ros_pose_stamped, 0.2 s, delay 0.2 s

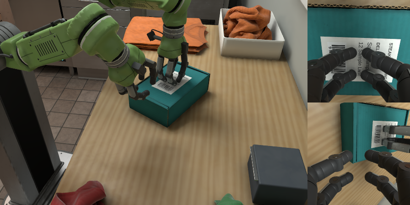R 502 -128 166, 19 54 -82, 26 78 57, 16, tips 18 -16 146, 18 16 146, -18 16 146, -18 -16 146. L 540 37 85, 1 0 -100, 38 93 0, 6, tips 18 11 147, 18 -11 146, -18 -11 146, -18 11 146. Base. Camera 709 -727 613, -22 75 -63, 96 28 0
right_pose: {position: {x: 0.5022, y: -0.1277, z: 0.1658}, orientation: {x: 0.153, y: 0.941, z: 0.296, w: 0.051}}
right_gripper: {position: 0.0162}
right_thumb: {thumb_x: 0.0184, thumb_y: -0.0159, thumb_z: 0.1462}
right_index: {index_x: 0.0184, index_y: 0.0164, index_z: 0.1464}
right_middle: {middle_x: -0.0184, middle_y: 0.0165, middle_z: 0.1463}
right_ring: {ring_x: -0.0184, ring_y: -0.0165, ring_z: 0.1463}
left_pose: {position: {x: 0.5404, y: 0.0371, z: 0.0847}, orientation: {x: 0.191, y: 0.982, z: 0.000, w: 0.003}}
left_gripper: {position: 0.0061}
left_thumb: {thumb_x: 0.0184, thumb_y: 0.0113, thumb_z: 0.1465}
left_index: {index_x: 0.0184, index_y: -0.0108, index_z: 0.1463}
left_middle: {middle_x: -0.0184, middle_y: -0.0106, middle_z: 0.1459}
left_ring: {ring_x: -0.0184, ring_y: 0.0108, ring_z: 0.1459}
base: {forward: 0.0000, left: 0.0000, turn_left: 0.000}

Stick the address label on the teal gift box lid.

right_pose: {position: {x: 0.5026, y: -0.1269, z: 0.1650}, orientation: {x: 0.153, y: 0.941, z: 0.296, w: 0.050}}
right_gripper: {position: 0.0161}
right_thumb: {thumb_x: 0.0184, thumb_y: -0.0161, thumb_z: 0.1462}
right_index: {index_x: 0.0184, index_y: 0.0157, index_z: 0.1457}
right_middle: {middle_x: -0.0184, middle_y: 0.0166, middle_z: 0.1462}
right_ring: {ring_x: -0.0184, ring_y: -0.0162, ring_z: 0.1460}
left_pose: {position: {x: 0.5392, y: 0.0375, z: 0.0712}, orientation: {x: 0.191, y: 0.982, z: 0.000, w: -0.001}}
left_gripper: {position: 0.0066}
left_thumb: {thumb_x: 0.0184, thumb_y: 0.0116, thumb_z: 0.1466}
left_index: {index_x: 0.0184, index_y: -0.0111, index_z: 0.1463}
left_middle: {middle_x: -0.0184, middle_y: -0.0113, middle_z: 0.1468}
left_ring: {ring_x: -0.0184, ring_y: 0.0119, ring_z: 0.1468}
base: {forward: 0.0001, left: 0.0001, turn_left: 0.000}
